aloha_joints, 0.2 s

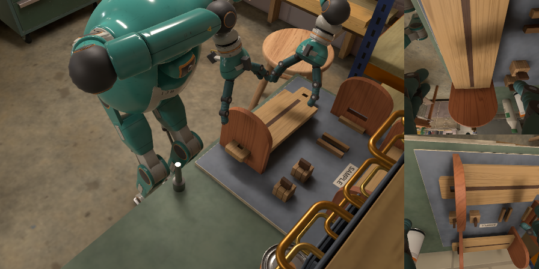R joints 144 61 -83 115 106 -79 -12, 456 -39 1067, 32 14 -94, -14 98 10, 126, tips 0 -90 136, 12 90 137, -12 90 136. L joints 136 83 -100 107 -44 61 37, 485 138 1009, 0 -55 -84, 100 -6 5, 121, tips 0 70 145, 12 -69 147, -12 -69 147. Torso joints 390. Base. Camera 881 -626 1767, -45 46 -76, 70 71 2
[2.377, 1.454, -1.754, 1.873, -0.772, 1.058, 0.639, 0.96, 0.000, 0.070, 0.145, 0.012, -0.069, 0.147, -0.012, -0.069, 0.147, 2.520, 1.067, -1.452, 1.999, 1.844, -1.386, -0.207, 1.00, 0.000, -0.090, 0.136, 0.012, 0.090, 0.137, -0.012, 0.090, 0.136, 0.390, 0.000, 0.000, 0.000]

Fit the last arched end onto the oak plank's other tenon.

[2.392, 1.434, -1.721, 1.800, -0.824, 1.188, 0.458, 0.88, 0.000, 0.069, 0.145, 0.012, -0.057, 0.147, -0.012, -0.057, 0.147, 2.494, 0.989, -1.424, 1.912, 1.862, -1.396, -0.393, 1.00, 0.000, -0.084, 0.140, 0.012, 0.083, 0.141, -0.012, 0.084, 0.140, 0.390, 0.000, 0.000, 0.000]
